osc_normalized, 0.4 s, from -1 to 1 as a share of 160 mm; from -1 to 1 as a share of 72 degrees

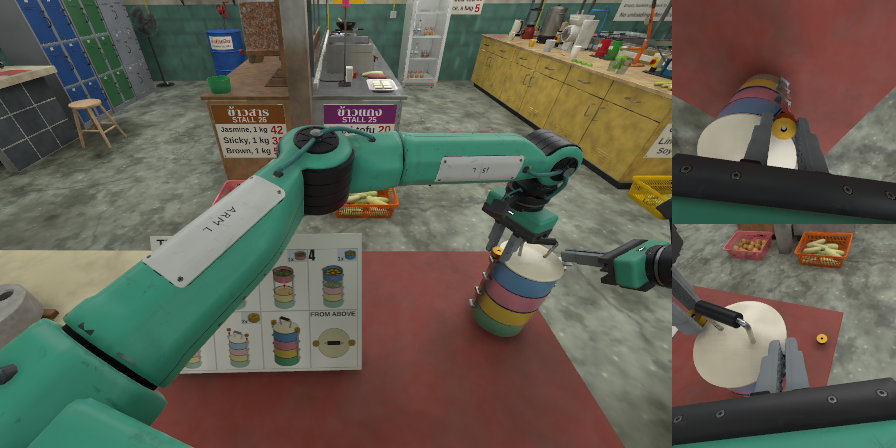R 675 -288 229, 58 58 -57, 70 -71 -1, 5. L 647 -153 225, 0 0 -100, 73 69 0, 24. Base. Camera 137 25 643, 73 25 -63, 32 -95 0

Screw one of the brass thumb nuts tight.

[0.000, 0.000, 0.000, 0.000, 0.000, 0.000, 1.00, 0.000, 0.000, 0.004, 0.000, 0.000, 0.000, 0.29, 0.000, 0.000, 0.000]
